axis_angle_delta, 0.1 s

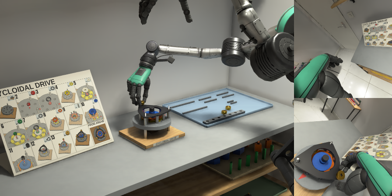R 601 -372 931, 1 0 -100, 57 82 0, 29, tips 15 25 125, 24 69 125, 7 68 125, -10 40 66, -21 39 60. L 541 189 1365, 0 1 -100, -100 0 0, 96, tips 15 12 123, 21 -106 124, 4 -106 125, -13 -107 122, -28 -104 102. Base. Camera 624 1385 1572, -2 -94 -34, -100 3 0

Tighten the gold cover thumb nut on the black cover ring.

right position: 0.0 0.0 0.0; rotation: -0.30 0.15 -0.94 0.3; gripper: 2.8; thumb: 0.0 0.2 0.0; index: 0.0 -0.2 0.0; middle: 0.0 -0.2 0.0; ring: 0.0 0.0 -0.1; little: 0.0 0.0 0.0
left position: -0.1 -0.1 0.1
base: 0.0 0.0 0.0
